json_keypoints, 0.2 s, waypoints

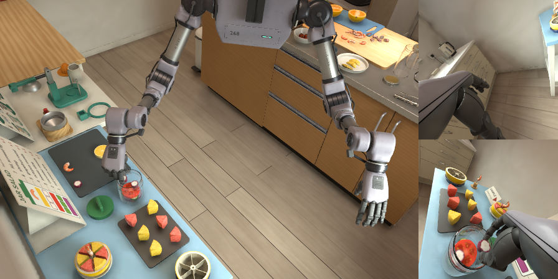R 570 -395 113, 0 0 -100, 100 9 0, 12, tips 15 28 124, 22 64 125, 5 45 63, -12 43 55, -28 40 51. L 592 425 175, 0 0 -100, -100 0 0, 96, tips 15 12 123, 26 -105 124, 5 -106 125, -16 -106 122, -40 -102 103. Base. Camera 1335 -2 1144, -70 -8 -71, -15 99 4
{"right": {"points": [569.9, -394.8, 232.9, 554.5, -396.3, 112.8, 586.3, -393.4, 112.9], "thumb": [15.3, 27.7, 124.0], "index": [22.0, 64.5, 125.3], "middle": [5.0, 44.9, 62.6], "ring": [-11.8, 43.4, 55.5], "little": [-27.7, 40.1, 50.9]}, "left": {"points": [592.5, 424.6, 294.8, 534.5, 424.6, 174.8, 650.5, 424.6, 174.8], "thumb": [15.0, 12.0, 123.1], "index": [25.9, -105.4, 124.4], "middle": [5.0, -106.2, 125.3], "ring": [-16.1, -106.3, 121.7], "little": [-39.7, -102.0, 103.2]}, "base": [0.0, 0.0, 0.000]}

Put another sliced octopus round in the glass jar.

{"right": {"points": [569.9, -394.8, 233.0, 560.5, -395.8, 113.0, 580.4, -394.0, 113.1], "thumb": [16.3, 30.7, 123.0], "index": [22.0, 61.5, 124.3], "middle": [5.0, 45.0, 62.6], "ring": [-11.6, 43.5, 55.5], "little": [-27.3, 39.3, 51.3]}, "base": [-0.1, 0.0, 0.000]}
